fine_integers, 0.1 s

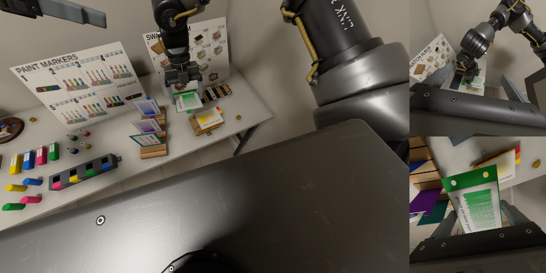R 474 -63 1012, -32 2 -95, -5 -100 0, 99. L 473 75 1312, 13 -87 -48, -99 -15 0, 110. Base. Head -18 65. Camera 107 -18 1429, 41 -13 -90, -30 -95 0
47413,-6350,101193,-30889,784,5065,9900,47270,7455,131159,16959,-14675,10129,10999,0,0,0,-3096,11292

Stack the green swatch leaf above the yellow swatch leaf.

47472,-7851,99297,-31164,-4138,4197,9333,47854,6945,131050,17078,-15848,9009,10999,1,-2,-3,-3096,11292
